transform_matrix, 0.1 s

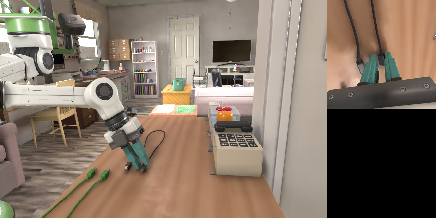R 665 -404 872, 41 -16 -90, 82 -37 44, 19. Base. Camera 583 -979 1171, 25 94 -24, 96 -27 -3
matrix: 0.405 0.817 0.411 0.665 0.914 -0.372 -0.161 -0.404 0.021 0.441 -0.897 0.872; gripper: 0.019
base: 0.000 0.000 0.000

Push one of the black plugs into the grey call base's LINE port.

matrix: 0.429 0.843 0.325 0.670 0.903 -0.384 -0.193 -0.405 -0.038 0.376 -0.926 0.869; gripper: 0.018
